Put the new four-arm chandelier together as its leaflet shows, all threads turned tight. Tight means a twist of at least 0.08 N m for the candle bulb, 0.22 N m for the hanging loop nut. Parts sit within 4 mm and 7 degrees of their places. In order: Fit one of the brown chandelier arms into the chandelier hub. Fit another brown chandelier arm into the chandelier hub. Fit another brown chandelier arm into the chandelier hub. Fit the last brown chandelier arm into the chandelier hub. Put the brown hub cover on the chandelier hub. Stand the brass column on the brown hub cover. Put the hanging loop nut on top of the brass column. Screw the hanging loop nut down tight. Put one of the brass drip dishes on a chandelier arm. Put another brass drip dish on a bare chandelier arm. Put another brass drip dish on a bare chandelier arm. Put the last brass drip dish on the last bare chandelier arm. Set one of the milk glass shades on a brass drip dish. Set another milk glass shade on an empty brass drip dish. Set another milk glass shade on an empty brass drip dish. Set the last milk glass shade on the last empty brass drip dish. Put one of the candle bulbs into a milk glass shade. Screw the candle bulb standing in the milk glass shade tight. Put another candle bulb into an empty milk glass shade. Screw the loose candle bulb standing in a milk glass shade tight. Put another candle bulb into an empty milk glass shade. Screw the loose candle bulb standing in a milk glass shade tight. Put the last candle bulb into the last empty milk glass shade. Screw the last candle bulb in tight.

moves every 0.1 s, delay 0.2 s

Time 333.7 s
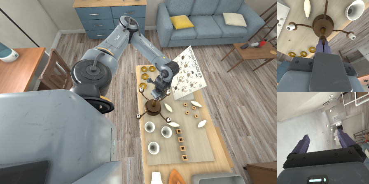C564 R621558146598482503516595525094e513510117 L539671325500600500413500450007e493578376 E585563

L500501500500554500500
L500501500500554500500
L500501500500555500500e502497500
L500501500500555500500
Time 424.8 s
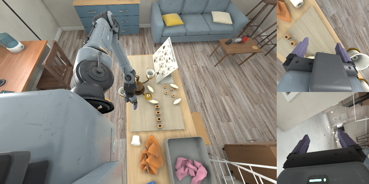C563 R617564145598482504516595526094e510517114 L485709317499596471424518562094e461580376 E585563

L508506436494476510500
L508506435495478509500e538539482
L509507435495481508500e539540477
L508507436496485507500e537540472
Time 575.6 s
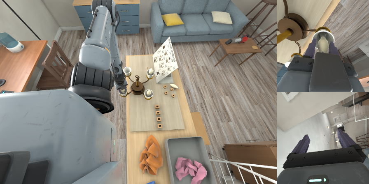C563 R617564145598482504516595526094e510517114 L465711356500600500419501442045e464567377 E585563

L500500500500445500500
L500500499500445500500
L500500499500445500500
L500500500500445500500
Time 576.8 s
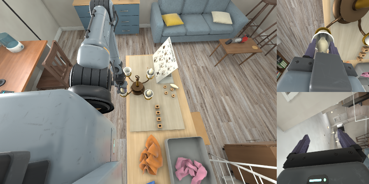C563 R617564145598482504516595526094e510517114 L465711356500600500598500478045e462567377 E585563

L500500500500501500496
hold
hold
L500500500500500500496
hold
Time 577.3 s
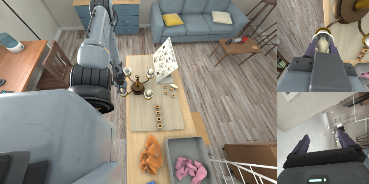C563 R617564145598482504516595526094e510517114 L465711356500600500598500478041e462568377 E585563

L500500500500500500496
hold
L500500500500500500496
hold
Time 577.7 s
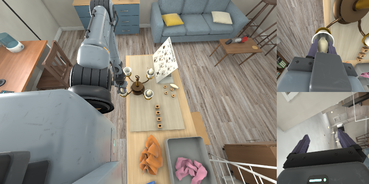C563 R617564145598482504516595526094e510517114 L465711356500600500598500478034e462568377 E585563

L500500500500500500496
L500500500500510500500e504501500
L500500500500532500500
L500500500500549500500
L500500500500554500500
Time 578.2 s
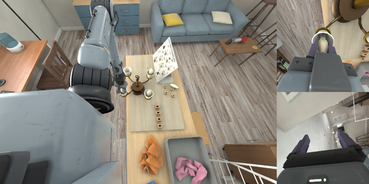C563 R618564145598482504516595526094e510517114 L465711356500600500594500466033e463567377 E585563

L500500500500555500500
L500500500500555500500
L500500500499555500500
L500500500499555501500
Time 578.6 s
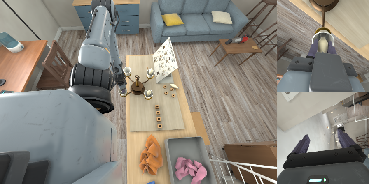C563 R617564145598482504516595526094e510516114 L465711356500600501538500408033e463568377 E585563

L500501499500555500500
L500501499500555500500
L500500500499555500500
L500500500499555500500
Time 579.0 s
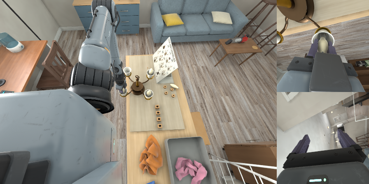C563 R617564145598482504516595526094e510516114 L465711356500600501457501410033e464568377 E585563

L500501500500555500500
L500501500500554500500
L501501500500555501500
L501501500500555501500
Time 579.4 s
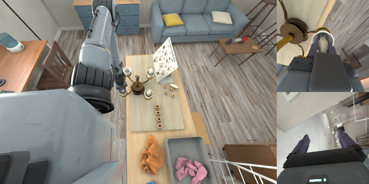C563 R617564145598482504516595526094e510516114 L465711356501600500404501472033e464568377 E585563

L501501500500555500500
L501501501500555500500
L501501501500555500500e504501500
L501501501500555500500
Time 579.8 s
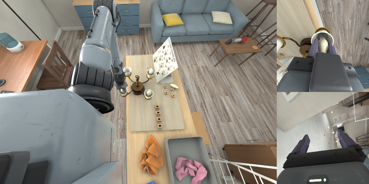C563 R617564145598482504516595526094e510516114 L465711356500600500415500552033e465568377 E585563

L502501501500555499500
L502501500500555499500
L502500500499555500500
L502500500499555500500
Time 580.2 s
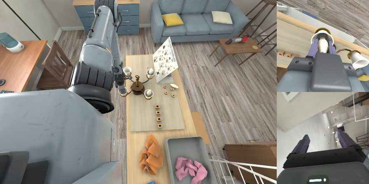C563 R617564145598482504516595526094e510516114 L465711356500600500482500598033e466567377 E585563

L501501500499555499500
L500501500499555499500
L500501500500555500500
L500501500500555500500e506502500
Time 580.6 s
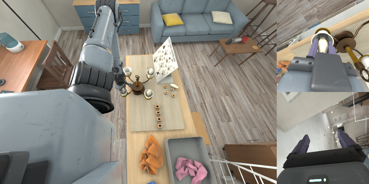C563 R617564145598482504516595526094e510516114 L465711356500600500562500579033e467568377 E585563

L500501500500544500500
L500500500500522501500
hold
hold
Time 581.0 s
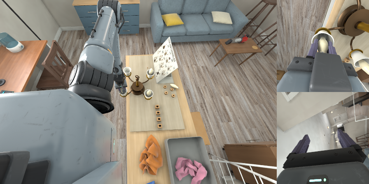C563 R617564145598482504516595526094e510516114 L465711356501600500598499520033e469568377 E585563

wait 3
L499501500
hold
hold
L499501500499500500512
hold
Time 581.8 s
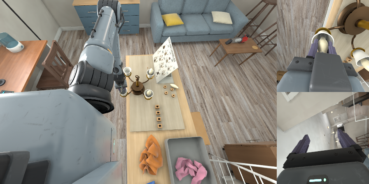C563 R617564145598482504516595526094e510516114 L465711356501600500598499518033e469568377 E585563

L500501500500500501500
hold
hold
hold
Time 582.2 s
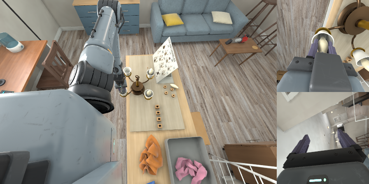C563 R617564145598482504516595526094e510516114 L465711356501600500598499518033e469568377 E585563

L500499500500498500500
L500500500500479500500
L500500500500458500500
L500500499500448500500
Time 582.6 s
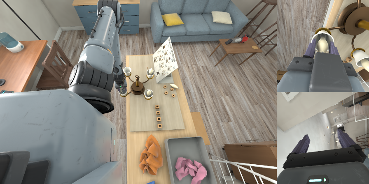C563 R617564145598482504516595526094e510516114 L465711356500600500598500520045e469568377 E585563

L500500499500445500500
L500500500500445500500
L500500501500445500500
L500500500500446500500
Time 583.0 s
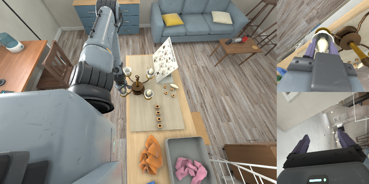C563 R617564145598482504516595526094e510516114 L465711356500600500560500580045e468568377 E585563

L500500500500446500500
L500500500500445500500
L500500500500446500500
L500500500500446500500
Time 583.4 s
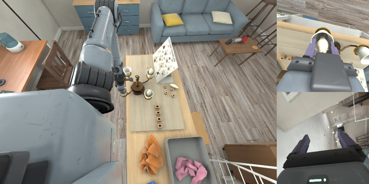C563 R617564145598482504516595526094e510516114 L465711356500600500481500598045e466568377 E585563

L500500500500445500500
L500500500500445500500
L500500500500446500500
L500500500500446500500
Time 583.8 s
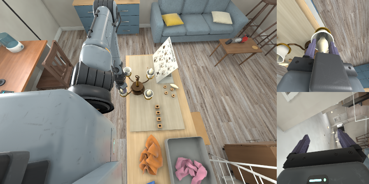C563 R617564145598482504516595526094e510516114 L465711356500600500415500552045e465568377 E585563

L500500500500445500500
L500500500500446500500
L500500500500446500500
L500500499500445500500
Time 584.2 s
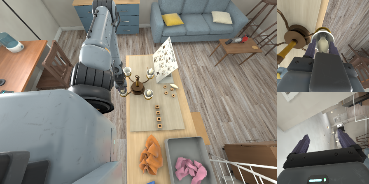C563 R617564145598482504516595526094e510516114 L465711356500600500404500471045e464568377 E585563

L500500499500446500500
L500500500500446500500
L500500501500445500500
L500500501500445500500
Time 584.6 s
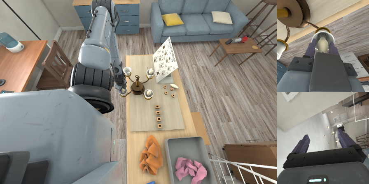C563 R617564145598482504516595526094e510516114 L465711356500600500456500410045e463568377 E585563

L500500500499448500500
L500500500499466500500
L500500500500488500500
hold
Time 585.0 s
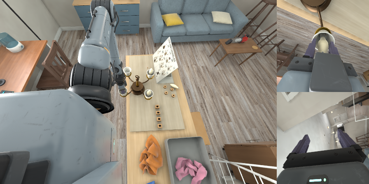C563 R617564145598482504516595526094e510516114 L465711356500600500536500407045e463568377 E585563

hold
L500500500500500500497
hold
hold
L500500500500500500497
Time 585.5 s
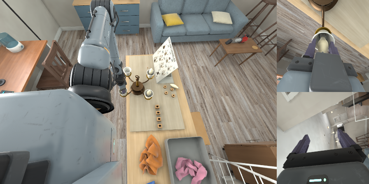C563 R617564145598482504516595526094e510516114 L465711356500600500546500411045e462568377 E585563

L500500500500500500497
L500500500500500500497
L500500500500500500497
L500500500500500500497
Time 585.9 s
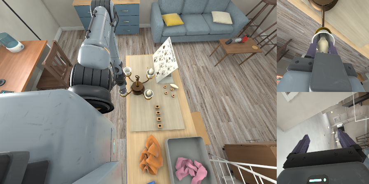C563 R617564145598482504516595526094e510516114 L465711356500600500546500411039e462568377 E585563

L500500500500500500497
L500500500500500500497
L500500500500500500497
hold
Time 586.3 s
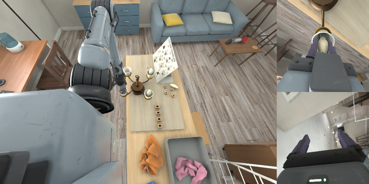C563 R617564145598482504516595526094e510516114 L465711356500600500546500411034e462568377 E585563

L500500500500503500497
L500500500500521500500
L500500500500543500500
L500500500500553500500
L500500500500555500500
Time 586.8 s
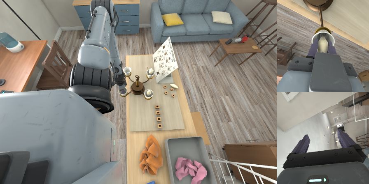C563 R617564145598482504516595526094e510516114 L465711356500600500525500403033e462568377 E585563

L501500499500555500500e505499501
L501500499499555500500
L500500500499555500500
L500500500500556500500
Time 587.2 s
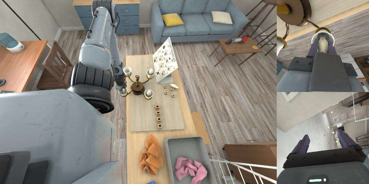C563 R617564145598482504516595526094e511517114 L465712356500600501445500417034e464569377 E585563

L500500499500556500500
L501500499500556500500
L501500500500556500500
L502500501500556500500
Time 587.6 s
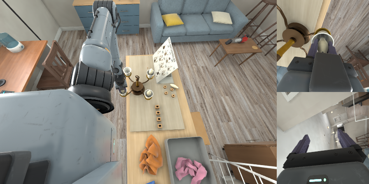C563 R617565145598482504516595526094e511517114 L465712356500600500401500485034e464569377 E585563

L503501501500556499500
L503501500500553499500
L503500500500534499500
L503500499500514500500
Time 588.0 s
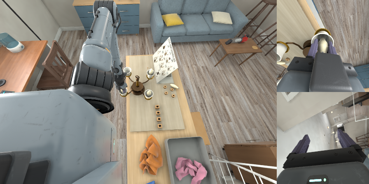C563 R617565145598482504516595526094e511517114 L465712356500600500423500564034e465569377 E585563

hold
hold
L501500500499500499512
hold
